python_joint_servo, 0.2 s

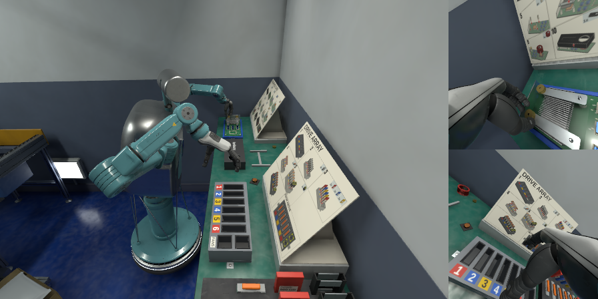R joints 84 119 -21 134 106 -88 46, 339 -419 241, 0 0 -100, 94 -35 0, 96, tips 15 -12 123, 21 106 124, 4 106 125. L joints 137 80 -115 118 59 -87 85, 524 457 71, 1 -1 -100, -67 -74 0, 24, tips 15 -28 124, 24 -67 126, 6 -66 125. Torso joints 134. Base. Camera 255 -1069 701, 13 85 -52, 99 -17 -3
right.servo_j([1.465, 2.083, -0.370, 2.339, 1.854, -1.533, 0.809])
right.gripper.move(0.096)
right.move_thumb(0.015, -0.012, 0.123)
right.move_index(0.021, 0.106, 0.124)
right.move_middle(0.004, 0.106, 0.125)
left.servo_j([2.390, 1.402, -2.005, 2.053, 1.037, -1.521, 1.483])
left.gripper.move(0.024)
left.move_thumb(0.015, -0.028, 0.124)
left.move_index(0.024, -0.067, 0.126)
left.move_middle(0.006, -0.066, 0.125)
torso.move(0.134)
base.move(0.000, 0.000, 0.000)

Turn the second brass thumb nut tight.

right.servo_j([1.469, 2.079, -0.374, 2.340, 1.851, -1.535, 0.810])
left.servo_j([2.338, 1.193, -2.012, 1.912, 1.144, -1.799, 2.007])
left.move_thumb(0.015, -0.027, 0.124)
left.move_index(0.024, -0.066, 0.126)
left.move_middle(0.007, -0.067, 0.125)
